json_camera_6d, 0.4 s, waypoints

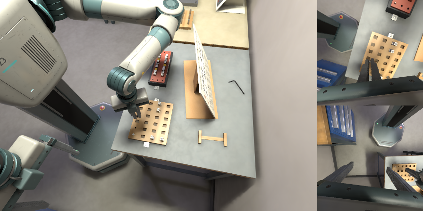R -268 192 443, 5 45 89, 37 -84 40, 128. L -96 43 726, 6 45 89, 96 -27 7, 8. Base. Camera 1540, -5 -45 -89
{"right": {"position": [-0.268, 0.192, 0.443], "rotation": [-0.929, -0.306, 0.208, 0.367, -0.840, 0.400], "gripper": 0.128}, "left": {"position": [-0.096, 0.043, 0.726], "rotation": [-0.272, -0.852, 0.447, 0.961, -0.267, 0.075], "gripper": 0.008}, "base": [0.000, 0.000, 0.000]}

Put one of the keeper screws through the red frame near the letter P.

{"right": {"position": [-0.268, 0.191, 0.443], "rotation": [-0.929, -0.306, 0.208, 0.367, -0.839, 0.401], "gripper": 0.128}, "left": {"position": [-0.033, -0.098, 0.793], "rotation": [-0.272, -0.853, 0.446, 0.961, -0.266, 0.077], "gripper": 0.000}, "base": [0.000, 0.000, 0.000]}
